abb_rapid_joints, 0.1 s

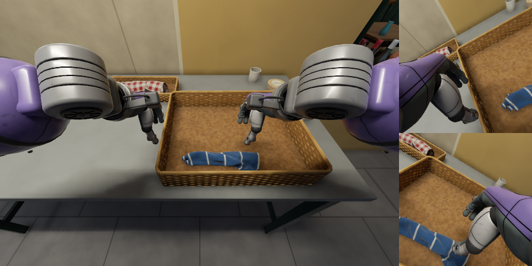R joints 107 56 -73 137 54 -87 81, 450 -120 167, 0 13 -99, 100 0 0, 58, tips 15 11 125, 21 83 126, 4 83 125, -13 84 122. L joints 102 52 -67 137 52 -92 83, 451 112 168, 1 -13 -99, -100 -4 0, 56, tips 15 -11 124, 21 -82 125, 4 -83 125, -13 -82 122. Torso joints 384. Base. Head 0 49. Camera 179 0 461, 66 0 -75, 0 -100 0
T_ROB_R: MoveAbsJ [106.6,55.6,-72.6,137.4,54.2,-86.5,81.1], vmax, fine, tool0;
T_ROB_R: g_MoveTo 57.7;
T_ROB_R: Set_thumb [15.1,10.5,124.6];
T_ROB_R: Set_index [20.8,83.3,125.7];
T_ROB_R: Set_middle [4.1,83.2,125.1];
T_ROB_R: Set_ring [-12.6,83.6,121.7];
T_ROB_L: MoveAbsJ [102.1,52.1,-67.5,137.2,52.4,-91.9,82.6], vmax, fine, tool0;
T_ROB_L: g_MoveTo 56.0;
T_ROB_L: Set_thumb [14.6,-11.4,124.2];
T_ROB_L: Set_index [21.1,-82.3,125.1];
T_ROB_L: Set_middle [4.0,-82.5,125.5];
T_ROB_L: Set_ring [-12.7,-82.4,122.0];
Set_torso [384.2];
Set_base [0.0,0.0,0.0];
Set_head [0.0,48.7];

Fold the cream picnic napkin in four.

T_ROB_R: MoveAbsJ [106.6,55.7,-72.6,137.3,54.3,-86.4,80.9], vmax, fine, tool0;
T_ROB_R: g_MoveTo 57.8;
T_ROB_R: Set_thumb [15.1,10.5,124.7];
T_ROB_R: Set_index [20.8,83.4,125.7];
T_ROB_R: Set_middle [4.2,83.3,125.1];
T_ROB_R: Set_ring [-12.6,83.5,121.7];
T_ROB_L: MoveAbsJ [102.1,52.0,-67.5,137.0,52.4,-91.9,82.5], vmax, fine, tool0;
T_ROB_L: g_MoveTo 55.8;
T_ROB_L: Set_thumb [14.8,-11.2,124.2];
T_ROB_L: Set_index [21.1,-82.5,125.1];
T_ROB_L: Set_middle [4.1,-82.6,125.5];
T_ROB_L: Set_ring [-12.7,-82.5,122.0];
Set_base [-0.4,19.1,0.0];
Set_head [0.1,48.7];
